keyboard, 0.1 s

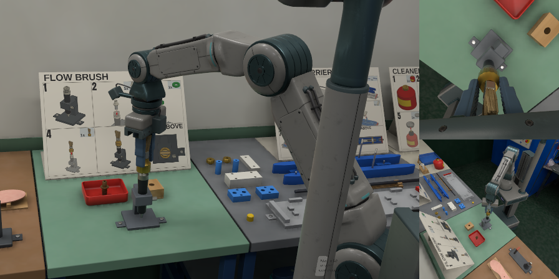R -106 555 1192, 1 100 0, 40 -1 91, 28. Base. Camera 730, 3 38 92, 100 -8 0

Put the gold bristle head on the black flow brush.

> x28
